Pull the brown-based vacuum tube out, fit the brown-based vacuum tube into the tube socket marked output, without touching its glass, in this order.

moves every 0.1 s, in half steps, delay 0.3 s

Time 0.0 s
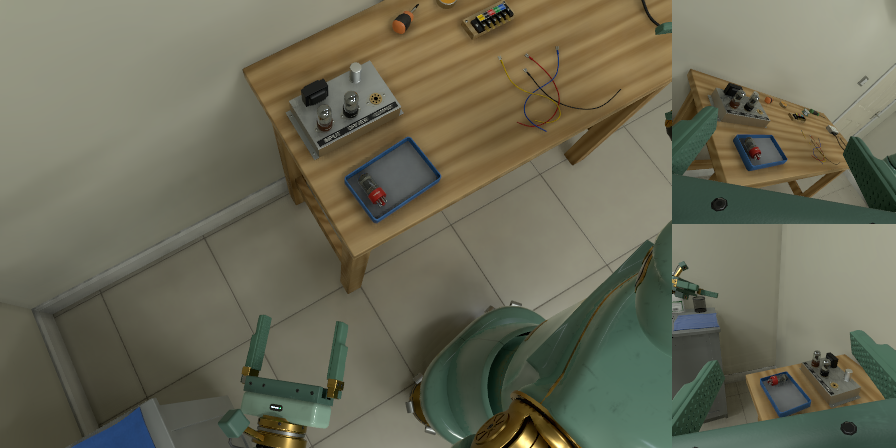C573 R614657355401508490488471595110e674724370 L489679273518507598590458487110e511736194

hold
L503502509
L506508523496498501494
L509514543493494505500
L514522563491490505494
R502498499 L516528579489488506500
L518532591486484509493e474484518
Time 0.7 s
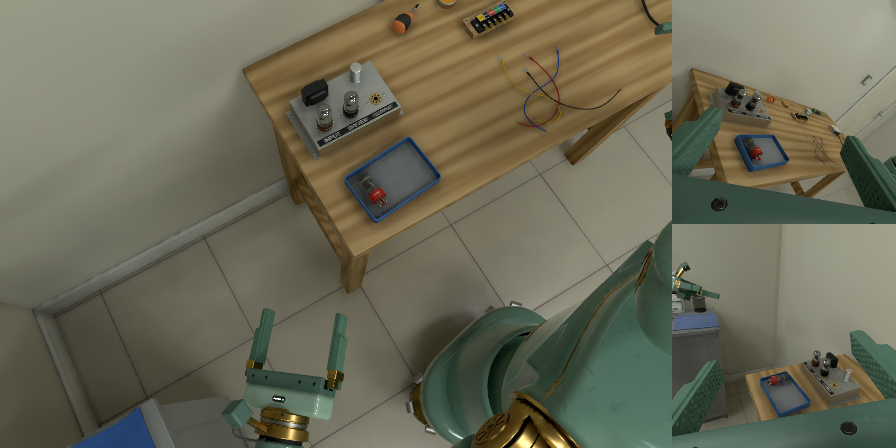C573 R614657355401508490488471595110e674724370 L490680276516509598590458489104e510736195

L519532595483482512500e464472524
L519532595481480513492e455462533
L519534595481478511500e449458548
L519534595479478512492e449460571
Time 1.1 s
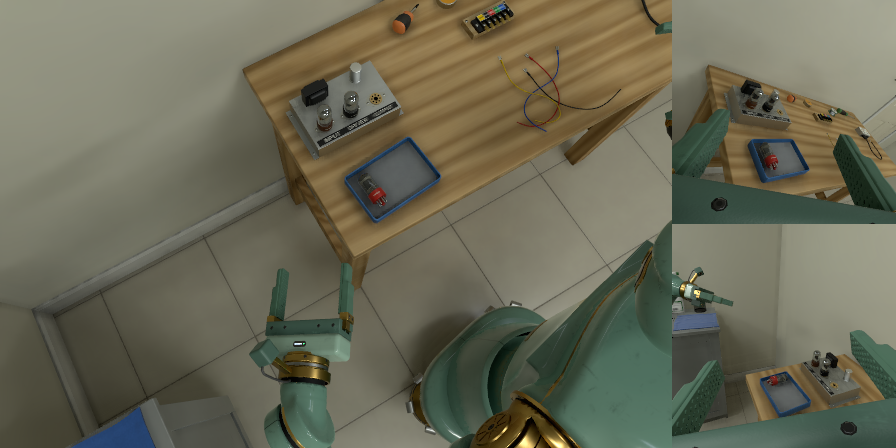C573 R614657355401508490488471595110e674724370 L494687295506519598593463501091e507733197

L517534596479478512500e455466595
L518534593481478511493e465472610
L516528581483482510500e470466596
L516518562488488508500e466434554
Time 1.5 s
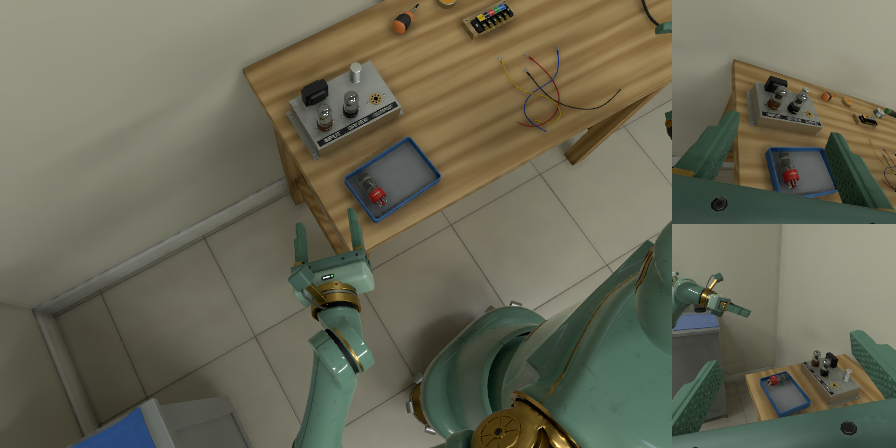C573 R614657355401508490488471595110e674724370 L498695316489534593594474520075e496725209

L515512548492492507500e459390521
L511512543491492505500e459360515
L507516542491490505493e471352525
L505520545491490505500e489358542
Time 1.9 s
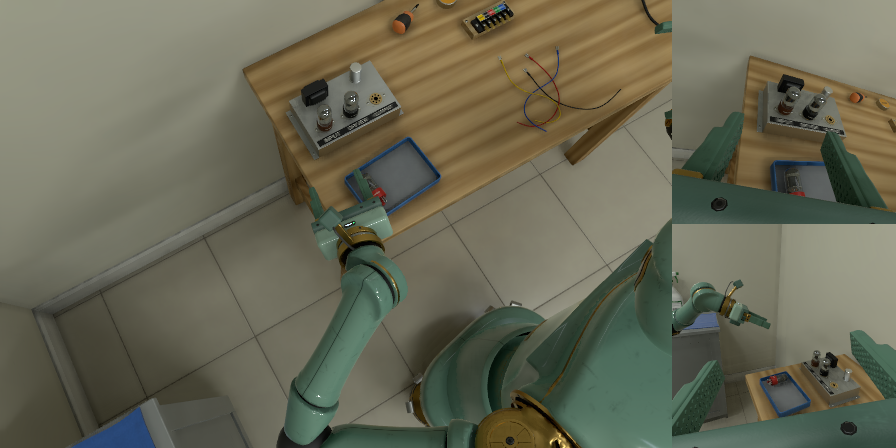C573 R614657355401508490488471595110e674724370 L501700331477542588593483533068e489716227

L505520549491490505500e504372558
L505520551489490504495e517400571
L508530563487490505500e528430590
L509538578487488507500e535462604
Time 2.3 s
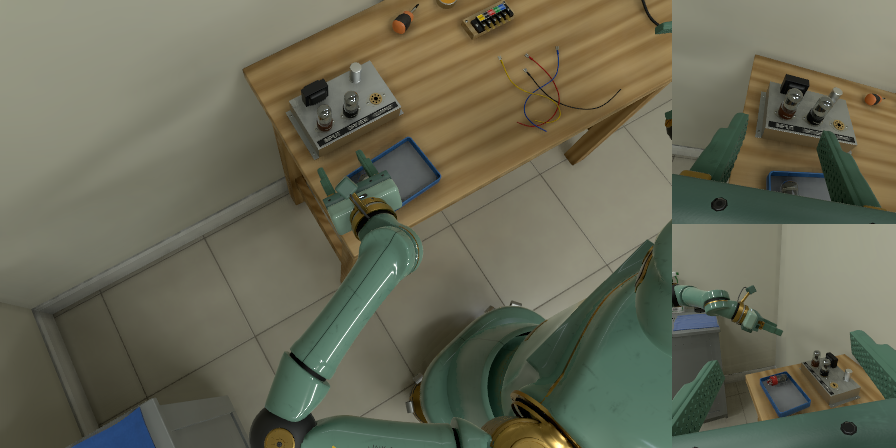C573 R614657355401508490488471595110e674724370 L503704341469547583591490540061e483686234

L507546580489490506500e537488599
L503544569e533498575
L500536547e521506546
L497526527e511510526
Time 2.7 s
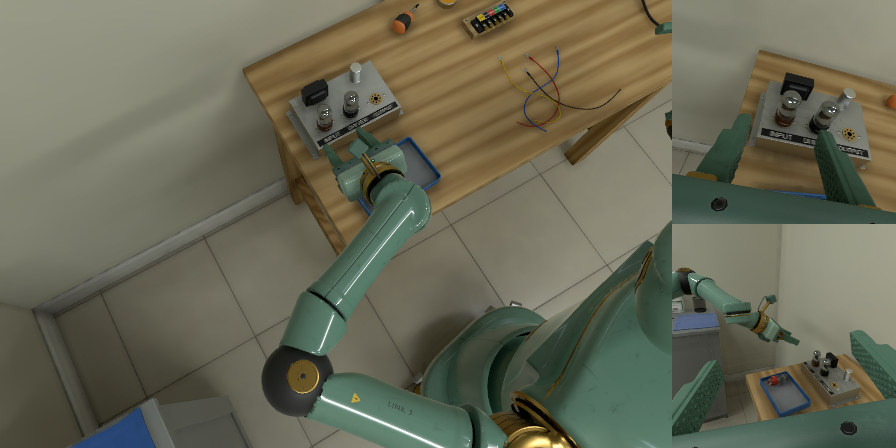C573 R614657355401508490488471595110e674724370 L504713357459553575587498549056e488671252

L498516513e507504513
L499508504
R501500497 L500502500
hold
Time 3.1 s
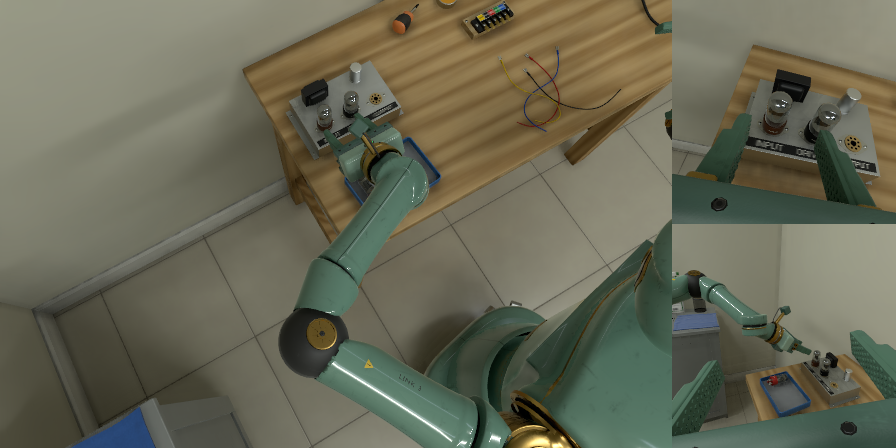C573 R614657355401508490488471595110e674724370 L504720366458553574587500550056e493671264

L500500500
hold
hold
hold
hold
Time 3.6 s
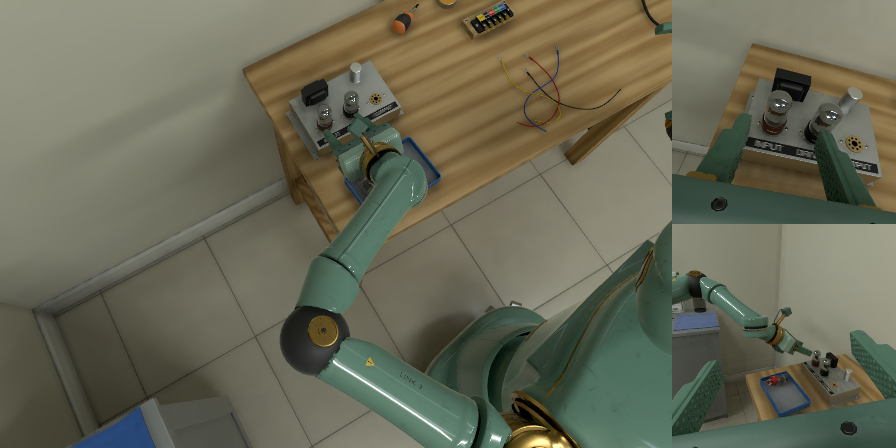C573 R614657355401508490488471595110e674724370 L504721367458553574587500550056e493672265

hold
L501496497
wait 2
L500500500
L499504503500500500489
L494518506e506500511
L488532513498500501500e507504514
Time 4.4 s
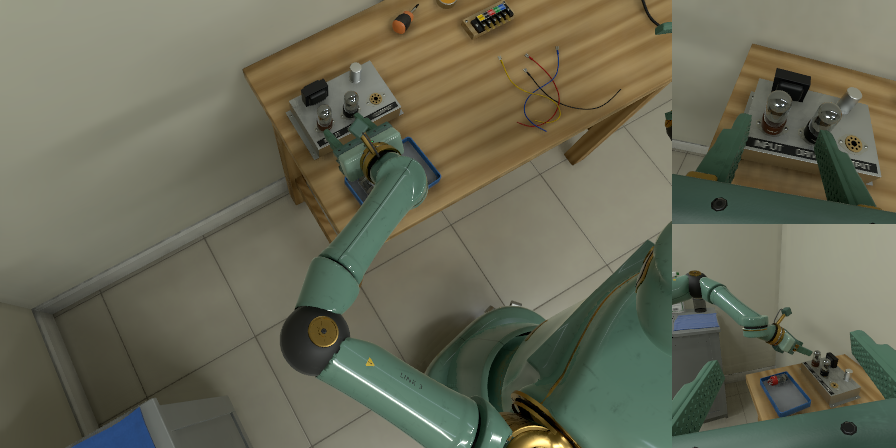C573 R614657355401508490488471595110e674724370 L504721367458553574587500550056e493672265

L484544521498502501500e509514518
L479552524498502501500e510520522
L477550525e510524522
L479548524e513524525
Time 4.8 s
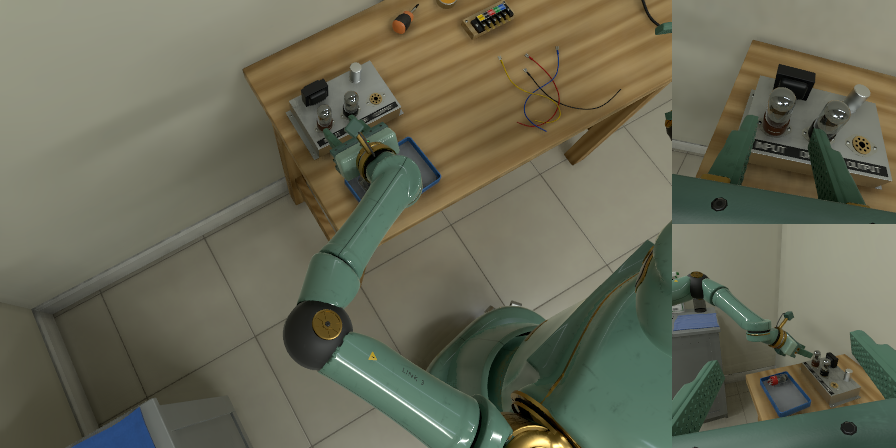C573 R615657355401508490488471595110e674724370 L502726369458554573587500549045e494672266

L482536526e512524521
L485524524
L488518521
L490510514
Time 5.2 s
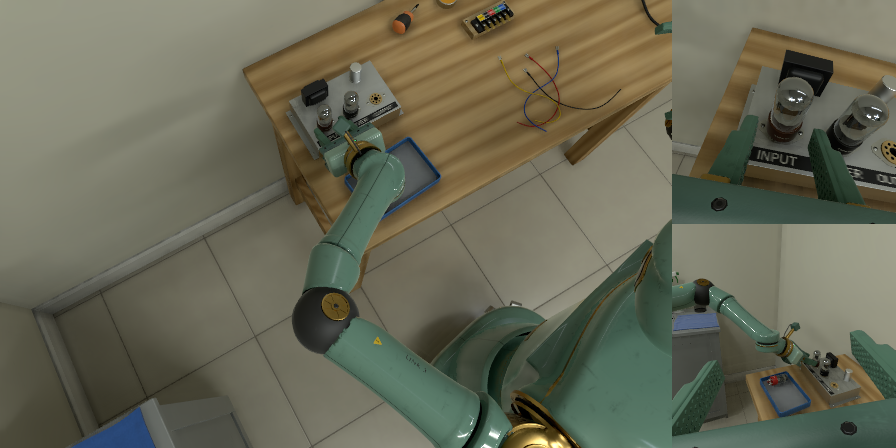C573 R614657355401508490488471595110e674724370 L497737375459554573587501549045e497677271

L496504506
hold
hold
L500498500498500501460
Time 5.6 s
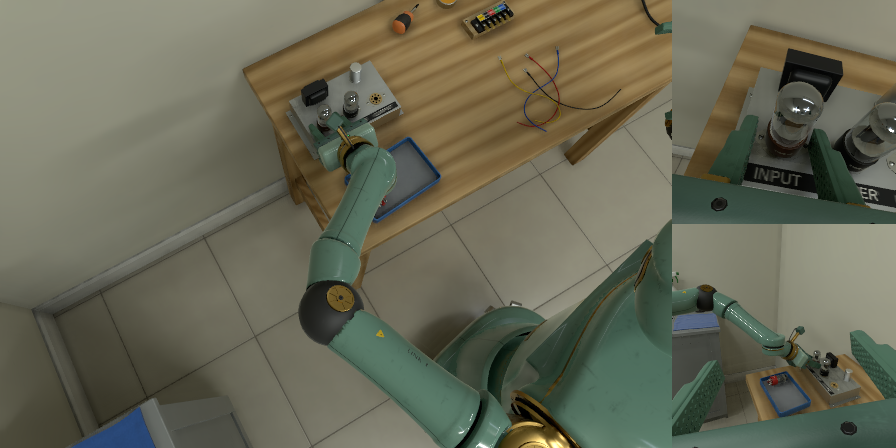C573 R614657355401508490488471595110e674724370 L495740379459554573587501549045e499681275

L500498500498500501460
L499498498500500500490
L499498498502500499490
L499498498500500500490
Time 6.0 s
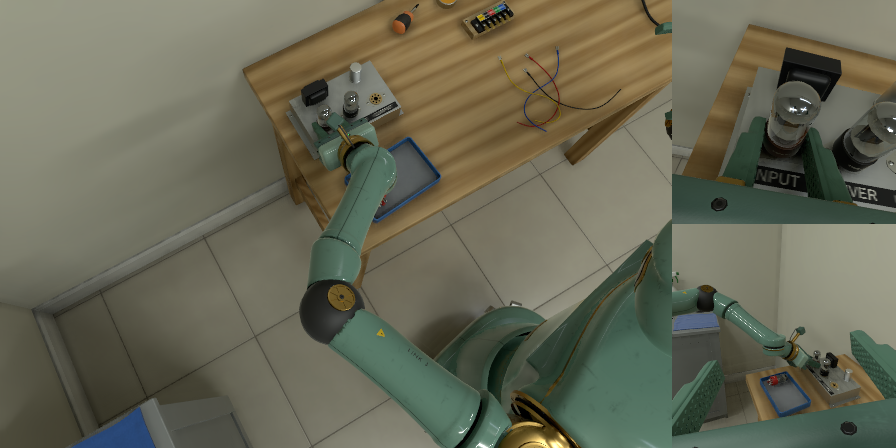C573 R614657355401508490488471595110e674724370 L495740379459554573588501548032e499682275

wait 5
L499492498
L499488498
L499484498
L499480498
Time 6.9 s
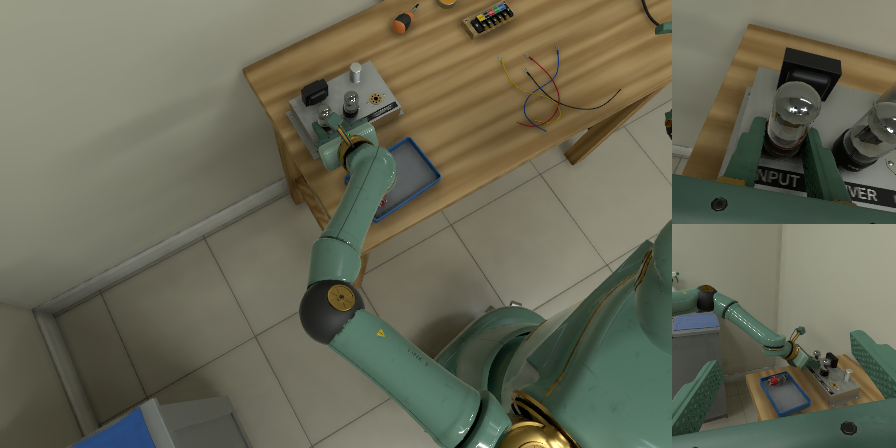C573 R615657355401508490488471595110e674724370 L495740379459555573588501548031e499682275

L499476498
L499470498
L499466498
L499464498
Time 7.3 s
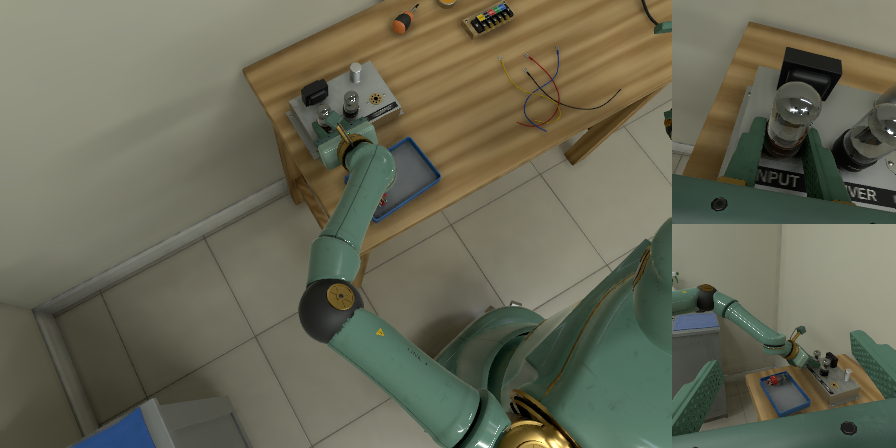C573 R614657355401508490488471595110e674724371 L495740379460556572588501548031e499681275

L499464498
L499478498
L501492502
L500488500
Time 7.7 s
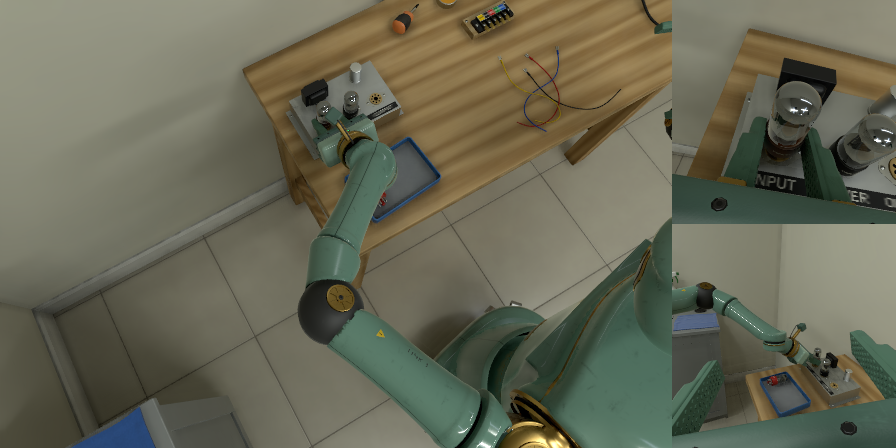C573 R614657355401508490488471595110e674724371 L495736379459555573587501549031e499679274

L501486497
L502486499
L502488499
L502490499
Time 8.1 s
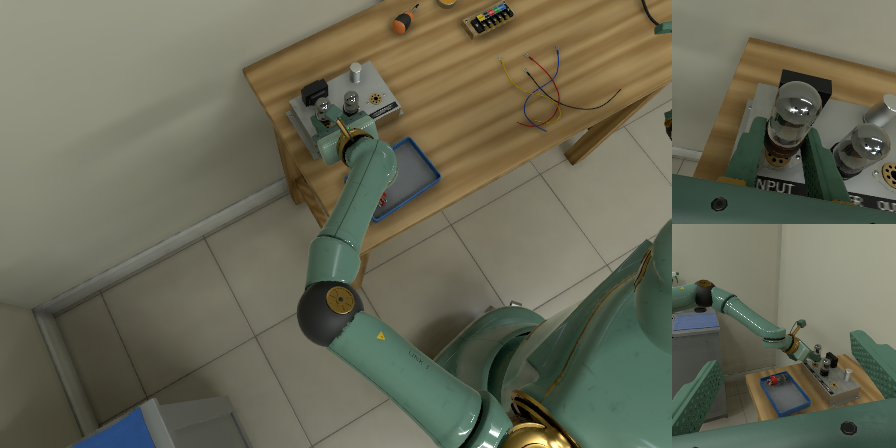C573 R614657355401508490488471595110e674724370 L495733379459555573587501548031e498678274

hold
L500496500
hold
hold
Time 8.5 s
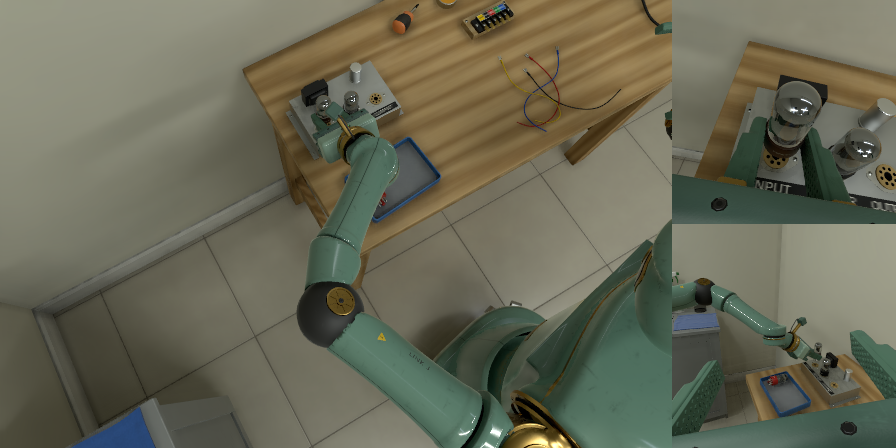C573 R614657355401508490488471595110e674724370 L495732379459555573588501548031e498676274

L502482499
L504466501
L515450505e510464503
L526442512e517462511
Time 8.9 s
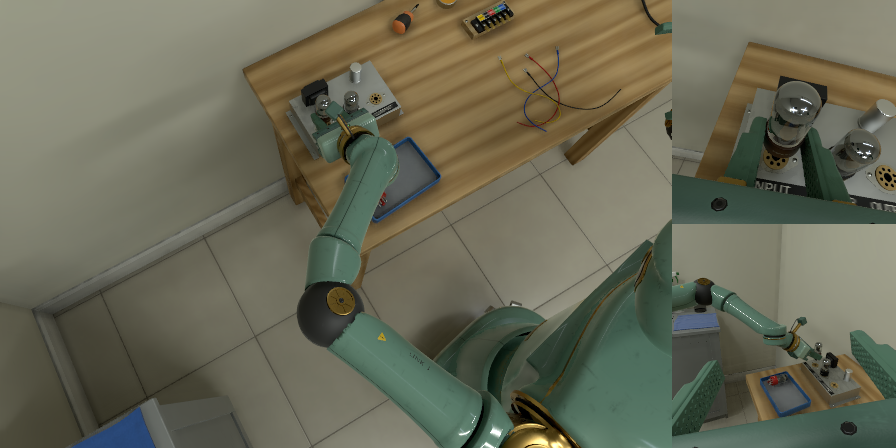C573 R614657355401508490488471595110e674724370 L495731379459555573588501548031e498676274

L542446523e528466524
L558460532e536478534
L568480537e543490542
L571496538502500499500e547500547
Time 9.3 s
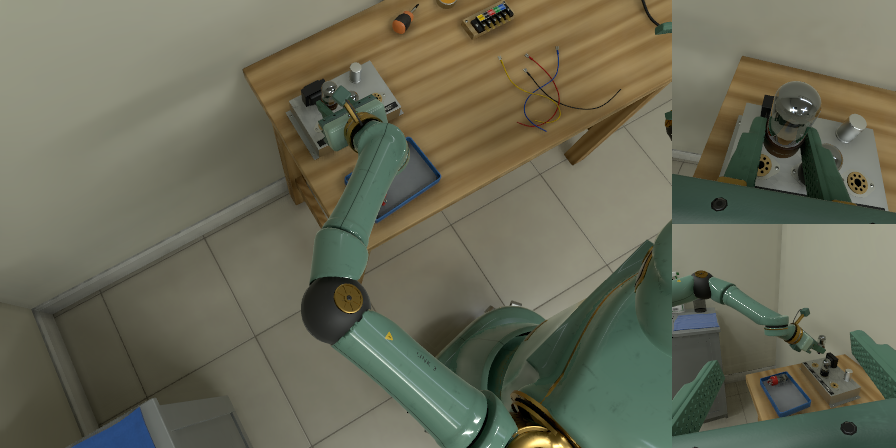C573 R614657355401508490488471595110e674724370 L499720382459555573587501548031e500670274

L568514537e546512545
L560532532e543524542
L547548524
L530556513
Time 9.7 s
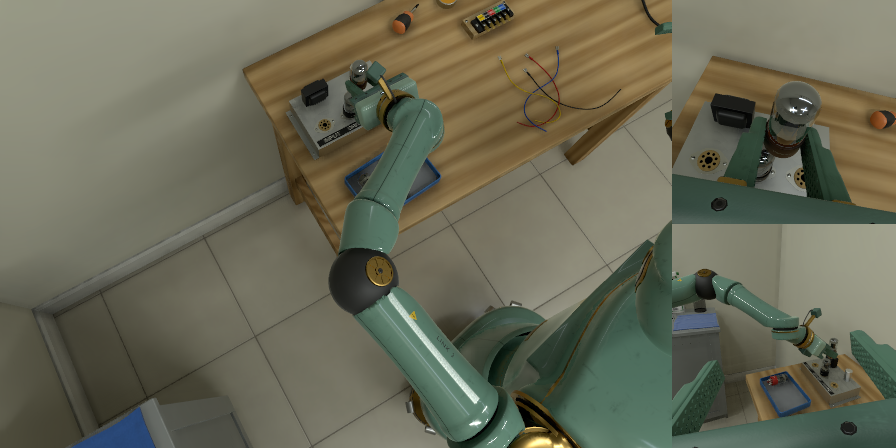C573 R615657355401508490488471595110e674724370 L513718390459554573587501549031e509667283

L515546505
L504530501
L502514499
L499508498
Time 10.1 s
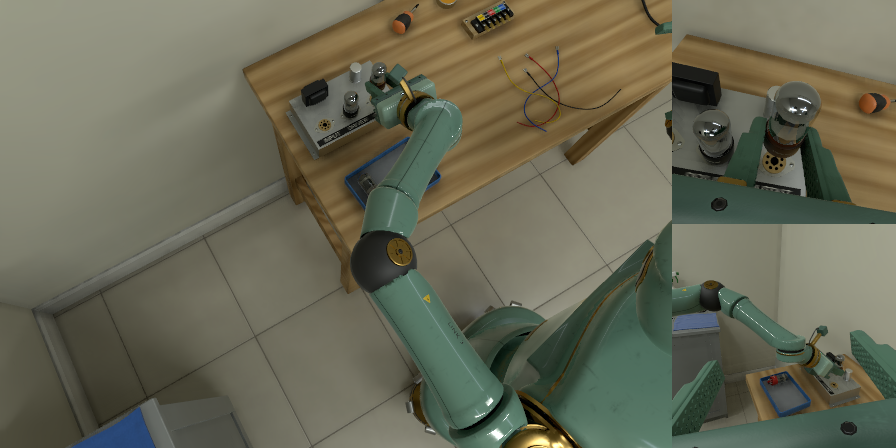C573 R615657355401508490488471595110e674724370 L522727394459554573587501548031e516674291

hold
hold
hold
L502498499
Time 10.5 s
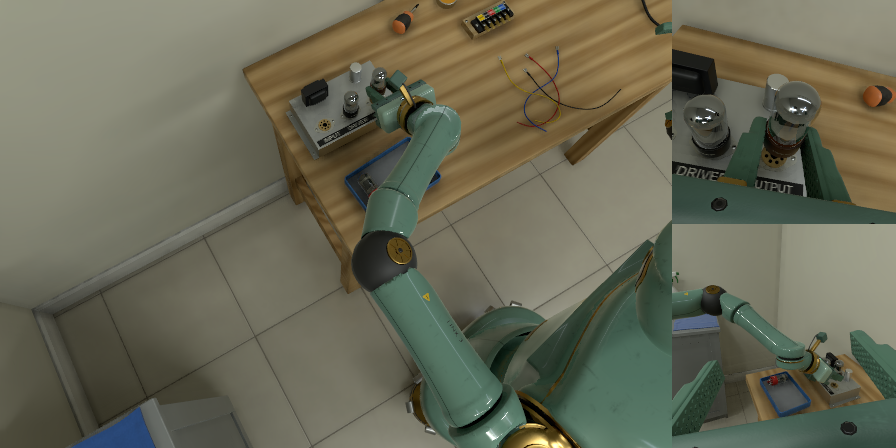C573 R615657355401508490488471595110e674724370 L522732395459554573588501548031e517677291

L502502499
L500506500
L499508498
L499508498
L499508498
L500510500
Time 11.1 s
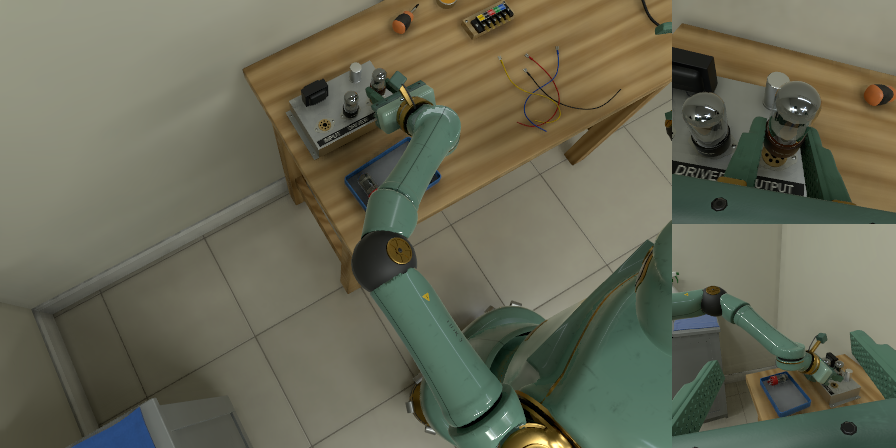C573 R615657355401508490488471595110e674724370 L522732395459554573588501548031e517678292

L500510500
L501508497
L501508497
L499508498
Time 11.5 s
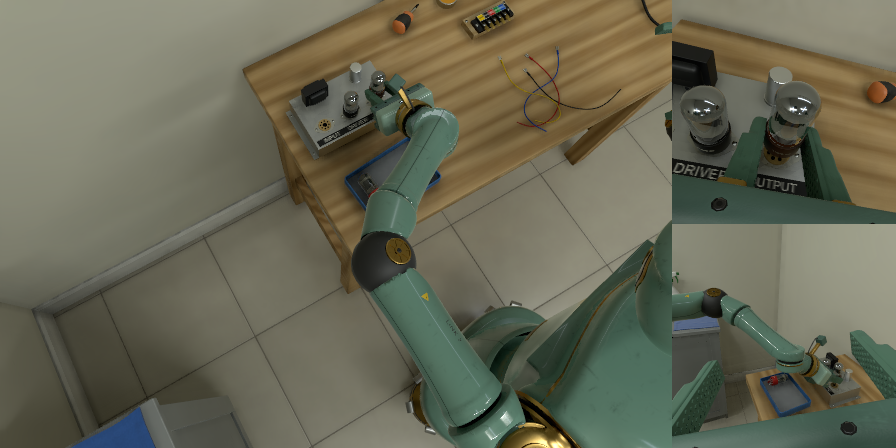C573 R614657355401508490488471595110e674724370 L522735395459554573588501548031e517679292

L500508500
L500510500
L499510498
L499510498
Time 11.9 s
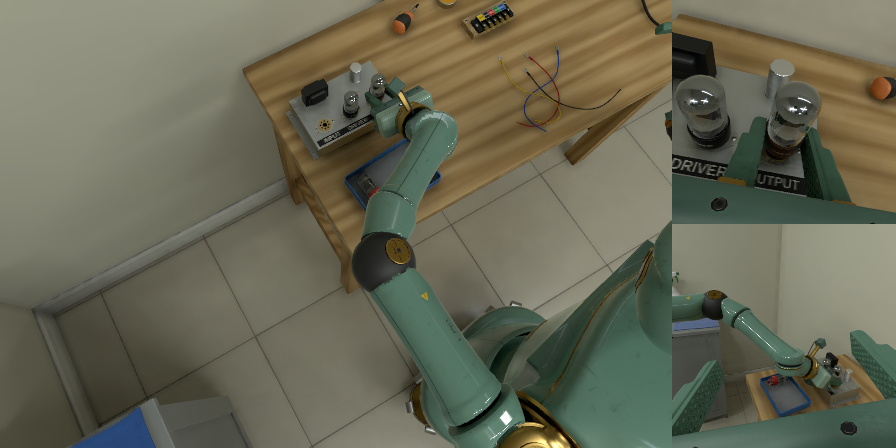C573 R615657355401508490488471595110e674724370 L522737395459554573588501548031e517681292

L499512498
L499516498497498499500
L499518498
L499520498495500498500
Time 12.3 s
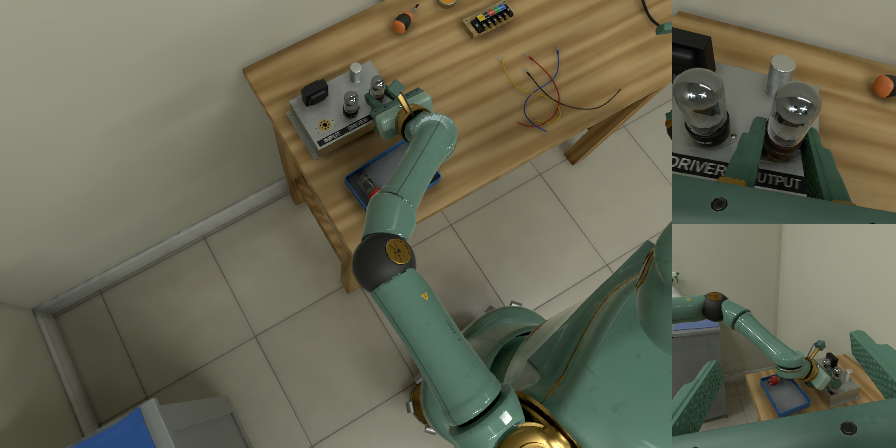C573 R615657355401508490488471595110e674724370 L522738395459554574588500548031e517682292

L499522498
L499524498
L499528498
L499530498
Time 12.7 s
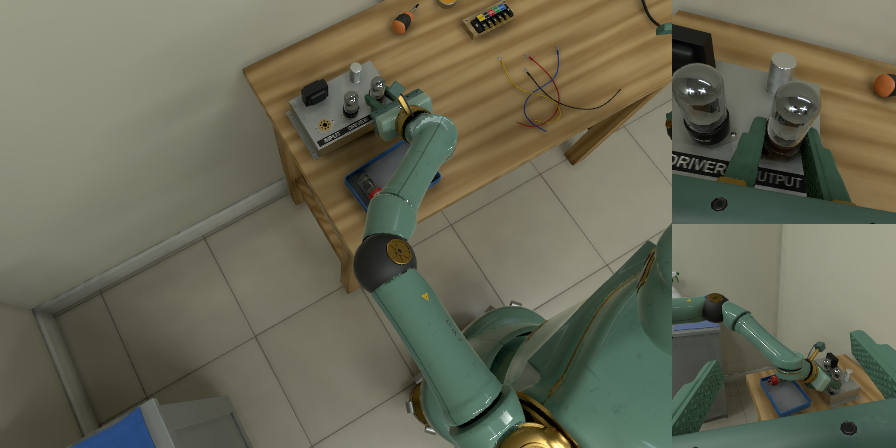C573 R615657354401508490488471595110e674724370 L522739395459553574587501548031e518683292

L499532498
L499532498492500496500
L499530498
L499534498
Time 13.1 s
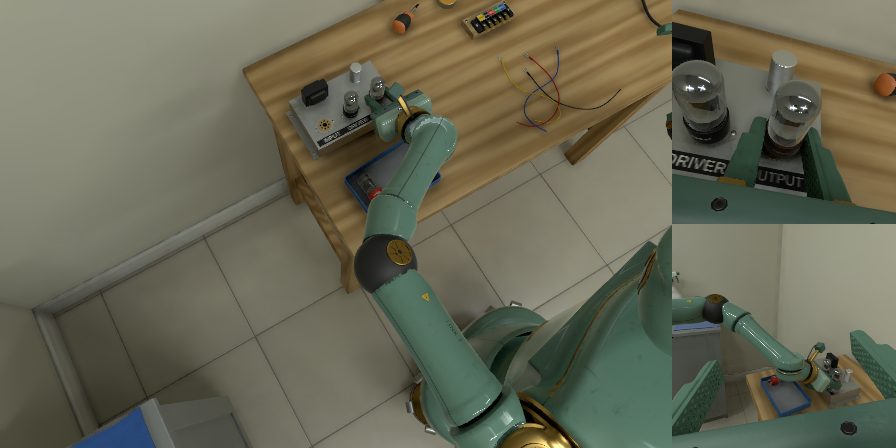C573 R615657354401508490488471595110e674724370 L522740395459553574587500548031e518684292

L499502503500500500500
hold
hold
hold
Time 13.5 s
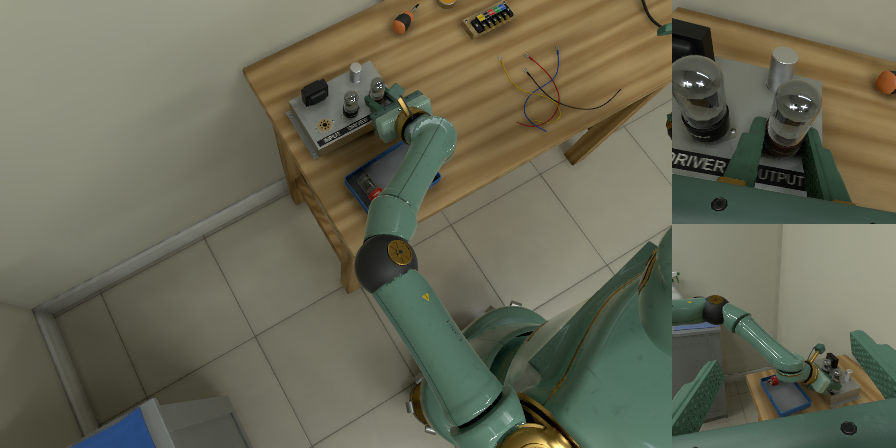C573 R615657354401508490488471595110e674724370 L522741395459553574588501548031e518684292

hold
hold
L499498503
L499494503500500500500e505488502
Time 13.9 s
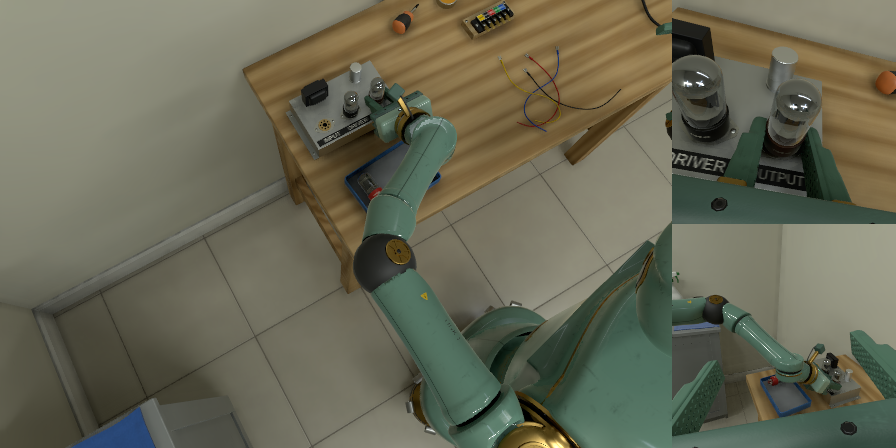C573 R615657354401508490488471595110e674724370 L522741395459553574588501548031e518684292

L499492503
hold
L499492503503500501500
hold
hold
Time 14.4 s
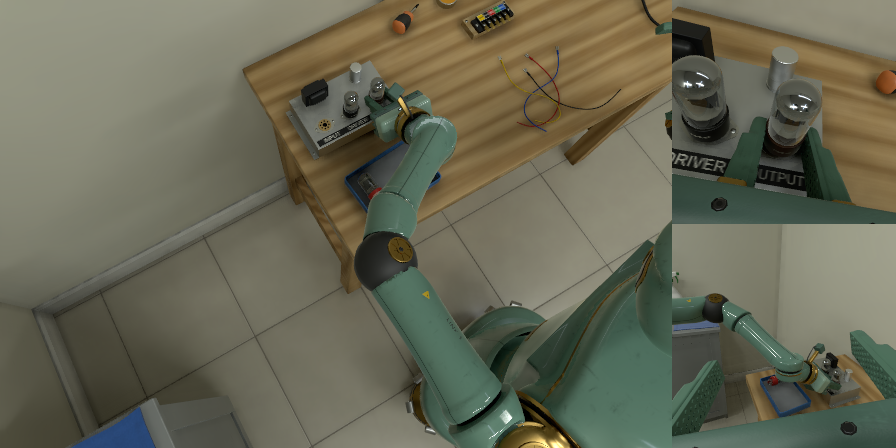C573 R615657355401508490488471595110e674724370 L522741395459554574588501548031e518683293

L499496503503500501513
L499498503
L499500503
L501500497
L507488489
L512476479
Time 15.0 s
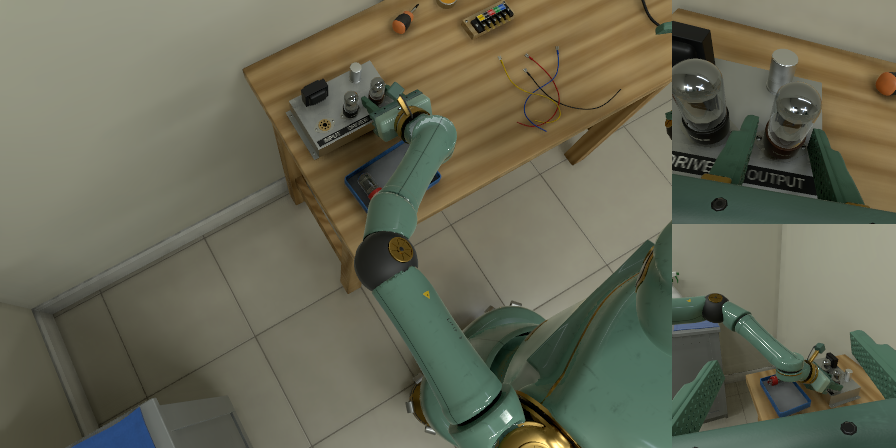C573 R615657355401508490488471595110e674724370 L522740395459553574587501548044e518683293

L518464468
L523456458
L527450452
L529448451
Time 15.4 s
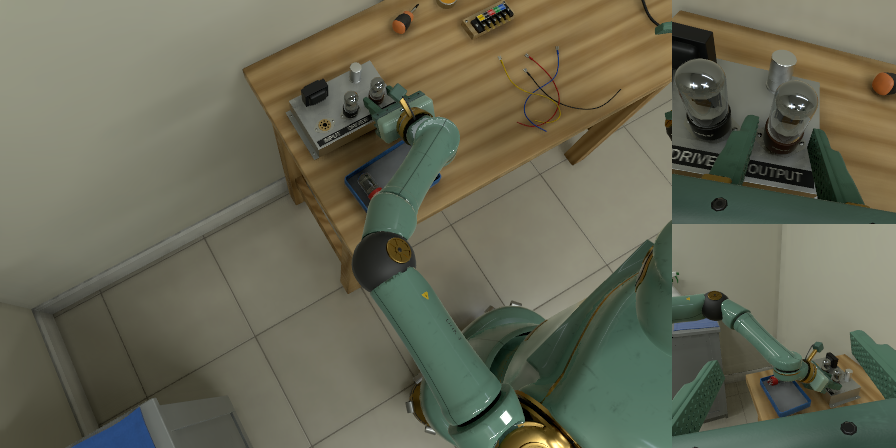C573 R614657355401508490488471595110e674724370 L523739394458553574587501548044e517680292

L529448451e493442479
L527450452500500500500e494444479
L522460460e498454482
L517470471e500472489
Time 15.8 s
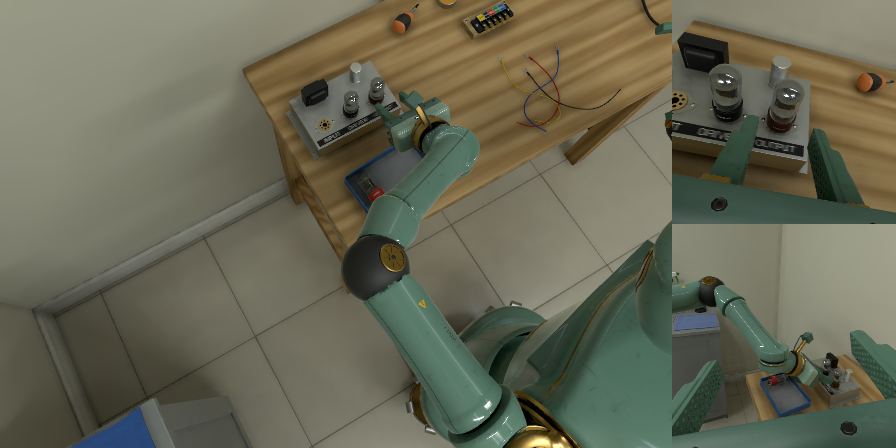C573 R615657355401508490488471595110e674724370 L528728383458552574588501548044e513670287

L509482484e500486494
L502494495e501492497
Le500500500
hold
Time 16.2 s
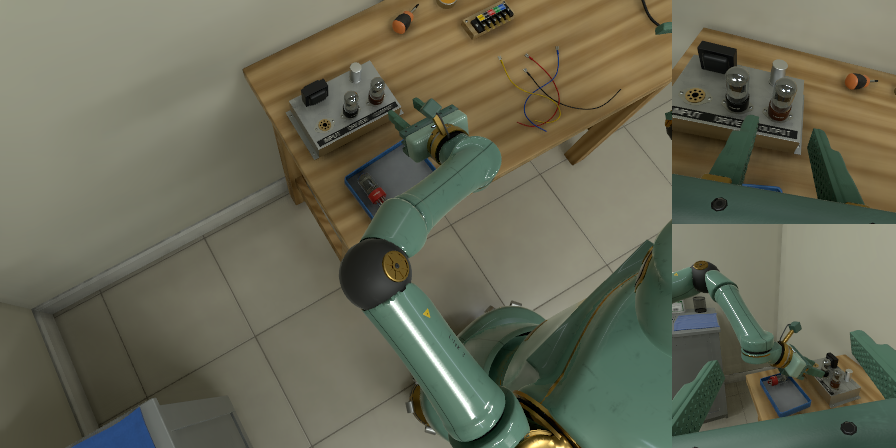C573 R615657355401508490488471595110e674724370 L533719375458552575588501548044e513660284

hold
hold
hold
hold
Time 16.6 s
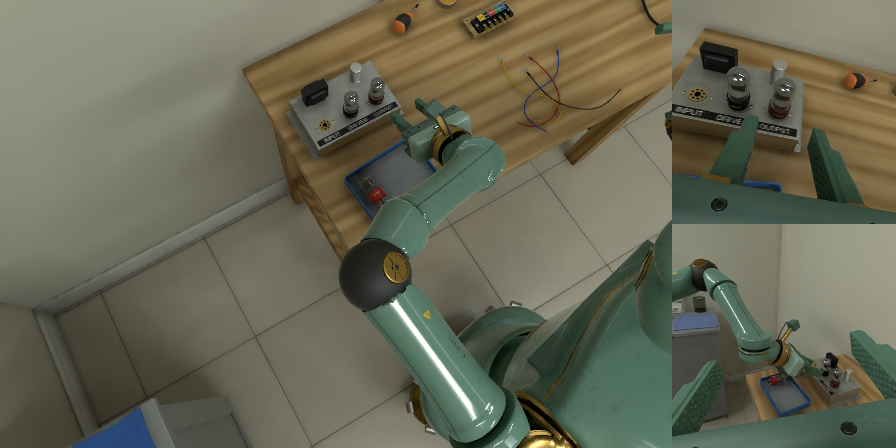C573 R614657355401508490488471595110e674724370 L533719374458552574588501548044e513660283

hold
hold
hold
hold
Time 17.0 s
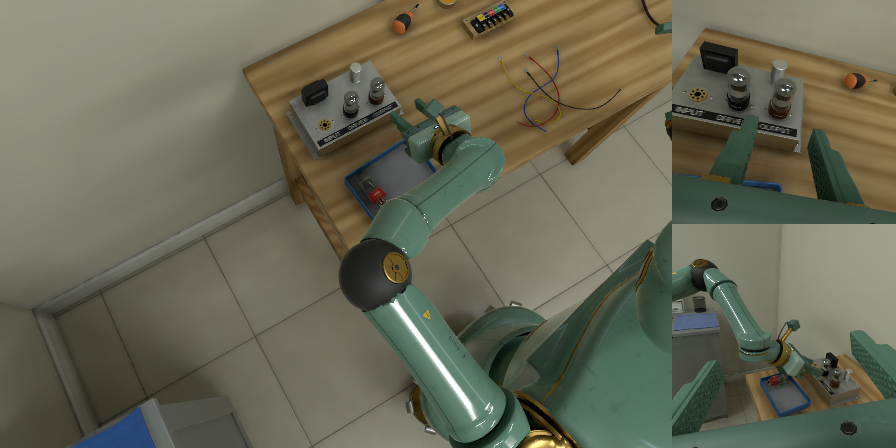C573 R615657355401508490488471595110e674724370 L533719374458552574587501548044e513660283

hold
hold
